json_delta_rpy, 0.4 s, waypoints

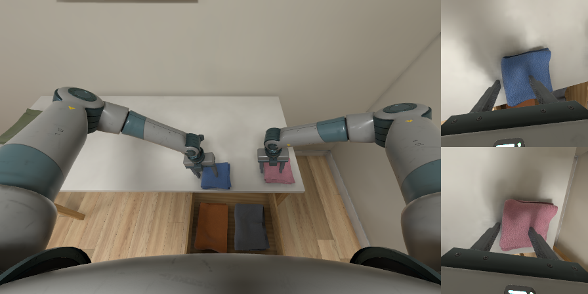R 530 -256 844, -2 -19 -98, -10 -98 19, 80. L 505 64 844, -1 -19 -98, -3 -98 19, 80. Base. Head 0 55. Camera 129 -1 1629, 57 0 -82, 0 -100 0

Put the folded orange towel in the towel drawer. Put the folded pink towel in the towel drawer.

{"right": {"position": {"x": -0.1, "y": -0.4, "z": -3.9}}, "left": {"position": {"x": 0.1, "y": -0.6, "z": -3.9}}, "head": {"pan": 0.0, "tilt": -0.1}}
